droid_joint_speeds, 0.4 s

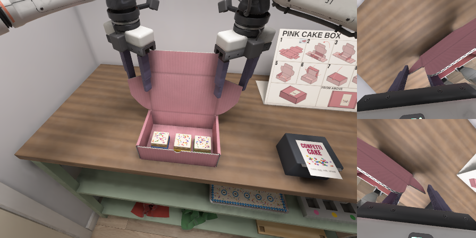R joints 103 26 -91 74 -83 96 -155, 559 -155 1051, 7 -1 -100, 38 -92 3, 76. L joints 106 17 -98 60 102 -92 6, 592 121 1051, 7 -1 -100, -59 -81 -4, 55. Torso joints 373. Base. Head 0 46. Camera 151 0 1343, 70 0 -72, 0 -100 0

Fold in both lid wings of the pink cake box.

[0.00, 0.03, -0.01, 0.14, 0.01, -0.02, 0.61, 0.87, 0.01, 0.07, 0.01, 0.20, 0.00, 0.03, 0.62, 0.87, 0.000, 0.000, 0.000, 0.000, 0.00, 0.00]
